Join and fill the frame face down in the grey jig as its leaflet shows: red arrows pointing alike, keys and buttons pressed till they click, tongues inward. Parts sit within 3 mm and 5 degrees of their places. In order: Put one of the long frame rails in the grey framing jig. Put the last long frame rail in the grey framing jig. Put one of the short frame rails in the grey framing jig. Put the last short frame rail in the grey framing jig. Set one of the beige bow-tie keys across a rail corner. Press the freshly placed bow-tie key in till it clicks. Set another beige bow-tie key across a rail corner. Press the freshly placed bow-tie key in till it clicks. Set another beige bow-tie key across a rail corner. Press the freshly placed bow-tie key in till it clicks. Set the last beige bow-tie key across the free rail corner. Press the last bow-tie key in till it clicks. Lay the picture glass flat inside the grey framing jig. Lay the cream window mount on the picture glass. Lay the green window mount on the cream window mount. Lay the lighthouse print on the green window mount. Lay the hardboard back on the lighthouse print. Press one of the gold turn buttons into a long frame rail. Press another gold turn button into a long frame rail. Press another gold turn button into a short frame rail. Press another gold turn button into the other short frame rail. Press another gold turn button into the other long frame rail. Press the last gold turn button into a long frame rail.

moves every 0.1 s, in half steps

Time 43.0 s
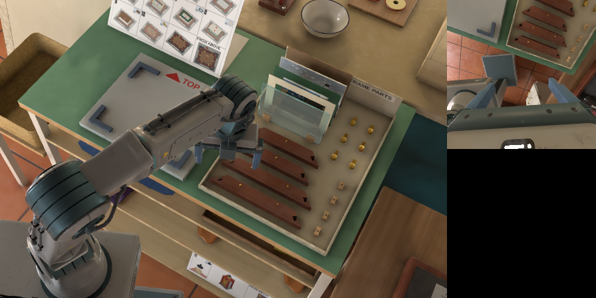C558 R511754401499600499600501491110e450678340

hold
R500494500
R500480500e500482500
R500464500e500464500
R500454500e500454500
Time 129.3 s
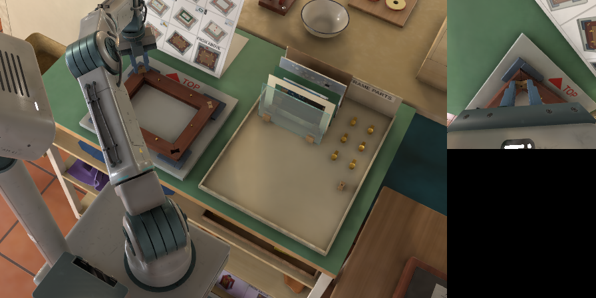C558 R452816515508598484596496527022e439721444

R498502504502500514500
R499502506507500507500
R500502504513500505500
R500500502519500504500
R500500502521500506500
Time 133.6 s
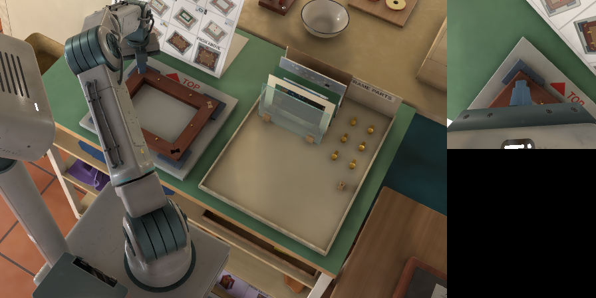C558 R452817515500600500596500527000e441713440

R513452490502498500500
R528452481502496500500
R555472468500492500500
R577490455500488500500
R598498441500484500500e544456483
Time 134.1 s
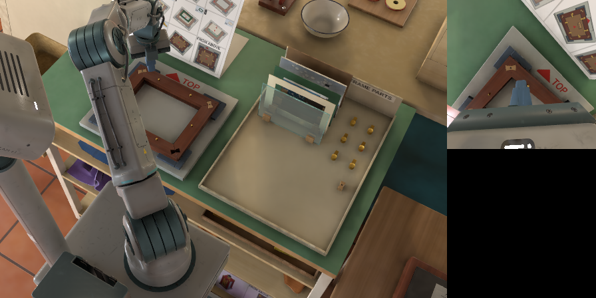C558 R462809509500600500595500532000e447703436

R607498431500482500500e550456480
R611500429498482500500
R613500429498482498500
R613500431500482498500
R613500431500482500500
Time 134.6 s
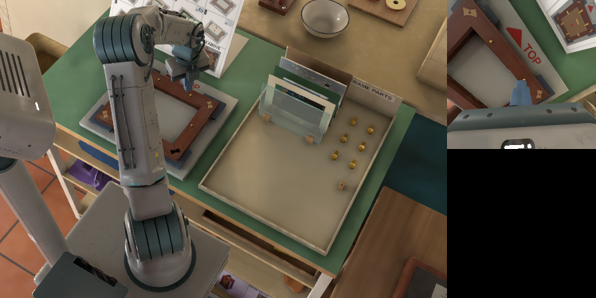C558 R490809491500600500589500546000e462692430

R613500429500484500500e564474483
R613500431500484500534e560478483
R611500431500482498500
R613500431500482498500
R613500429500482500500
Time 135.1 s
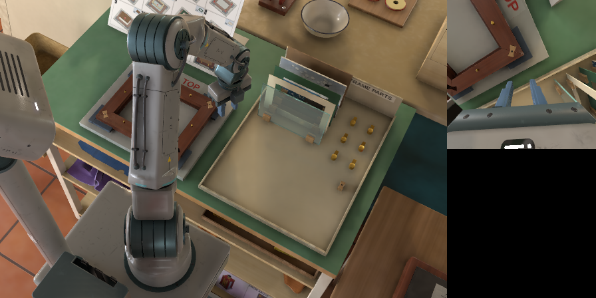C558 R518809473500600501580500560034e479686426

R613498429500482500500
R611500429500482500500e568496482
R613500431500482498500
R613500431498482498500
R613500431500482498500
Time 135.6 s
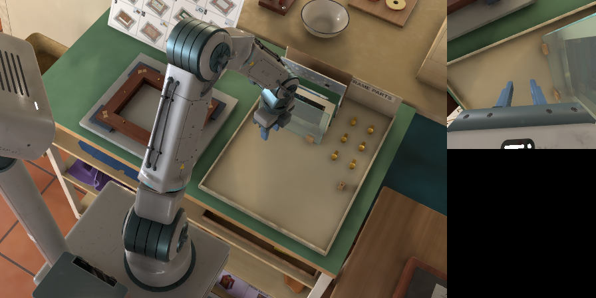C558 R546809454500600500570500572034e498685420

R613500429500482500500
R613500429500482500500e570512476
R613500429500484500500
R611500431500484498500
R607498433500484498500
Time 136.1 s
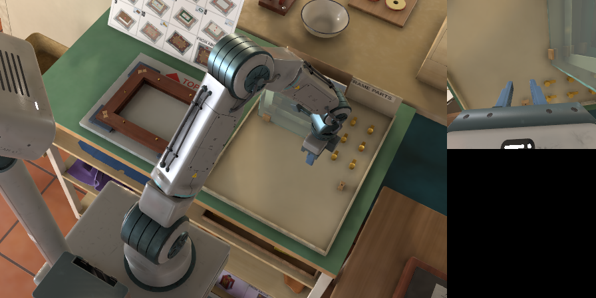C558 R575809436500600500558500582034e516688413

R597502437500484500500
R577512451500486500500
R554524466500490500500e542528493
R530534482
R513536492
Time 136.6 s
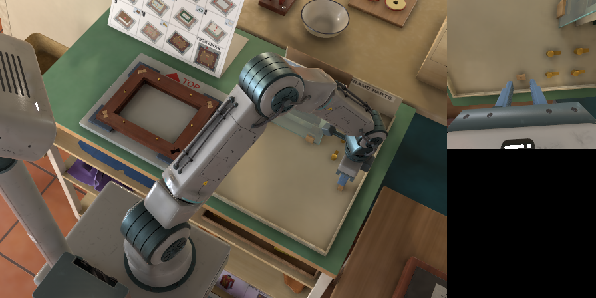C558 R592813425499600500549500587034e529695409

R504526498500500498500
hold
hold
hold
hold
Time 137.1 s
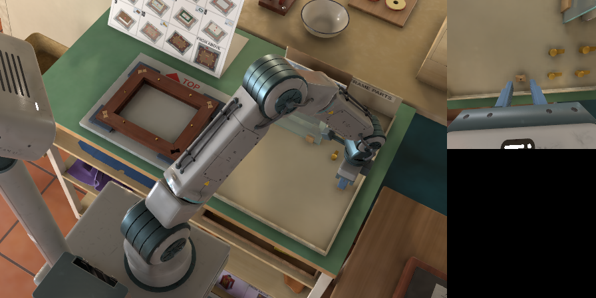C558 R593816424500600500549500587034e531697409

R500506500
R498514498
R498528498498502502500
R498536498
R498532500
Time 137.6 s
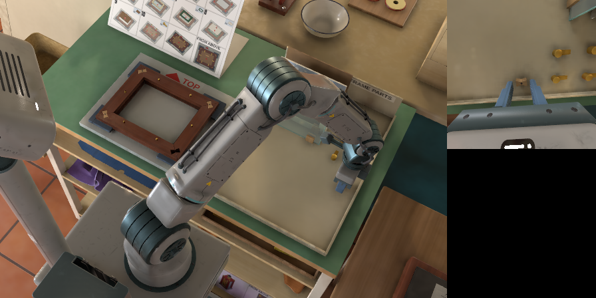C558 R592822424499600499549501587034e533699410

R500520500
R500508500
hold
hold
R500500500500500500479
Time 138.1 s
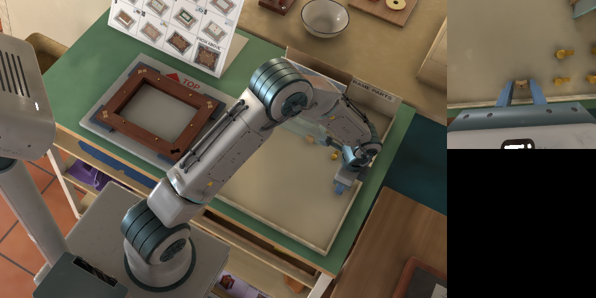C558 R592824424499600499549501587034e534701411

hold
hold
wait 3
R500494500
R498484500
R494464501
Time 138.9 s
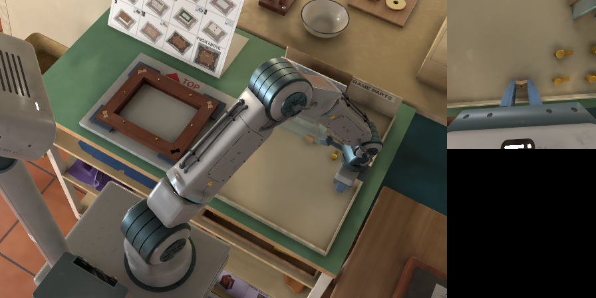C558 R592822424499600499549501587022e534700411

R486444502500502500500
R464432506500508498500
R441432511500512498500e429442498
R409450518500518496500
R390470523499522494500
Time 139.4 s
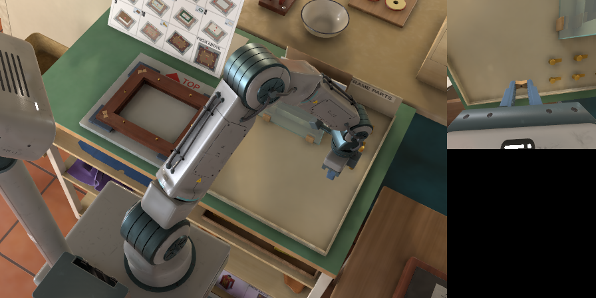C558 R581808426501600500557499582022e519688409

R376488522499524494500
R372496523499526494500
R372500523497526494500
R372500525497526494500e403478511
R372500525497526494500e400482509
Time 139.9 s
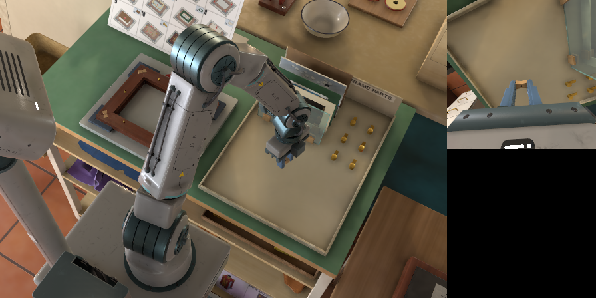C558 R549806433507600498573496568022e496678410

R370500523497526494500e402486505
R372500523497526494500e403488501
R370500523498526496500e403494497
R370500523498526496500
R370500523495526494500
